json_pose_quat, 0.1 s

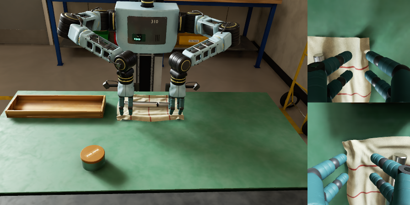R 510 -93 44, 0 0 -100, -100 1 0, 37, tips 19 -26 131, 19 26 131, -19 26 131, -19 -26 131. L 509 117 43, 0 0 -100, 100 0 0, 21, tips 19 19 131, 19 -18 131, -19 -18 131, -19 18 131. Base. Camera 1448 -41 706, -83 6 -56, 4 100 4
{"right": {"position": [0.510, -0.093, 0.044], "rotation": [0.001, 0.704, -0.710, 0.000], "gripper": 0.037, "thumb": [0.019, -0.026, 0.131], "index": [0.019, 0.026, 0.131], "middle": [-0.019, 0.026, 0.131], "ring": [-0.019, -0.026, 0.131]}, "left": {"position": [0.509, 0.117, 0.043], "rotation": [0.001, 0.708, 0.706, 0.000], "gripper": 0.021, "thumb": [0.019, 0.019, 0.131], "index": [0.019, -0.018, 0.131], "middle": [-0.019, -0.018, 0.131], "ring": [-0.019, 0.018, 0.131]}, "base": [0.000, 0.000, 0.000]}

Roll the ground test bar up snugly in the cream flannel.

{"right": {"position": [0.511, -0.092, 0.042], "gripper": 0.034, "thumb": [0.019, -0.023, 0.131], "index": [0.019, 0.024, 0.131], "middle": [-0.019, 0.023, 0.131], "ring": [-0.019, -0.023, 0.131]}, "left": {"position": [0.509, 0.118, 0.041], "index": [0.019, -0.019, 0.131], "ring": [-0.019, 0.019, 0.131]}}
